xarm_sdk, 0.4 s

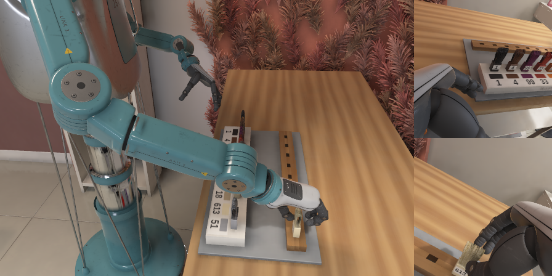R 508 -465 86, 17 27 -95, 97 -22 11, 22, tips 15 30 124, 21 66 125, 4 67 125. L 316 66 98, -27 -75 -60, -95 13 27, 96, tips 15 12 123, 21 -106 124, 4 -106 125. Base. Camera 309 -988 620, 2 85 -53, 100 -5 -3
right.set_servo_cartesian([507.7, -465.5, 85.8, 173.3, -17.7, 79.3])
right.set_gripper_position(193)
right.move_thumb(15.5, 29.6, 123.8)
right.move_index(20.9, 65.8, 125.1)
right.move_middle(3.9, 67.0, 124.8)
left.set_servo_cartesian([316.1, 66.2, 98.0, 156.0, -48.7, -79.2])
left.set_gripper_position(850)
left.move_thumb(15.1, 11.9, 123.1)
left.move_index(21.2, -105.6, 124.3)
left.move_middle(4.1, -106.1, 125.3)
base.move(0.0, 0.0, 0.0)

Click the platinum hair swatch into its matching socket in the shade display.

right.set_servo_cartesian([510.1, -456.1, 49.6, 173.3, -17.7, 79.3])
right.set_gripper_position(146)
right.move_thumb(15.4, 32.1, 124.5)
right.move_index(20.9, 61.5, 125.8)
right.move_middle(4.4, 62.3, 125.8)
left.set_servo_cartesian([315.8, 66.0, 98.2, 156.0, -48.7, -79.2])
base.move(-0.1, 0.1, 0.0)
